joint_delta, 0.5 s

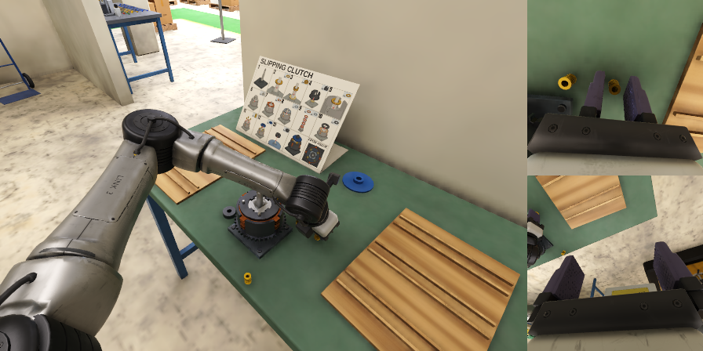R joints 129 7 -104 65 -52 99 -123, 534 1 392, 0 0 -100, 0 -100 0, 94. L joints 98 63 -112 113 -117 64 70, 535 349 39, 42 8 -91, 20 -98 0, 28. Torso joints 258. Base. Camera 204 72 566, 39 65 -65, 86 -52 0

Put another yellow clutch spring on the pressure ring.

L479493497495478493529479 B500500500
